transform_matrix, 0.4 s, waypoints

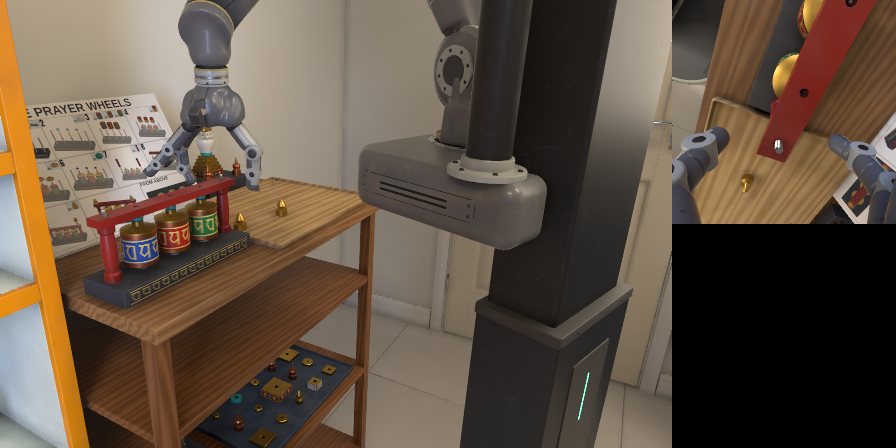R 488 213 145, 7 -4 -100, 77 64 3, 102, tips 0 -69 176, 30 123 158, 0 56 178, -30 123 158. Base. Camera -381 669 396, 71 -62 -34, -65 -76 2
matrix: -0.638 0.766 0.074 0.488 0.766 0.642 -0.039 0.213 -0.078 0.032 -0.996 0.145; gripper: 0.102; thumb: 0.000 -0.069 0.176; index: 0.030 0.123 0.158; middle: 0.000 0.056 0.178; ring: -0.030 0.123 0.158
base: 0.000 0.000 0.000

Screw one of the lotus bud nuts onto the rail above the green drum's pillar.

matrix: -0.781 0.621 0.063 0.517 0.622 0.783 -0.005 0.135 -0.053 0.035 -0.998 0.118; gripper: 0.071; thumb: 0.000 -0.054 0.176; index: 0.030 0.124 0.158; middle: 0.000 0.037 0.178; ring: -0.030 0.125 0.157
